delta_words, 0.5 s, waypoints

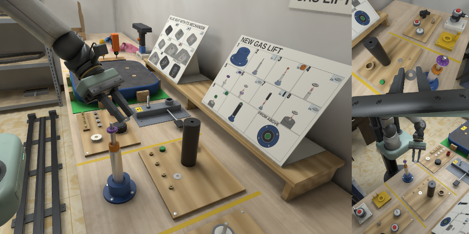R -121 291 505, 65 67 -36, -49 0 -87, 23. Camera 1257, 2 50 86, 100 -4 0

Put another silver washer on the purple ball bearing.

R left 15 up 42 near 67 cw 7 close 2
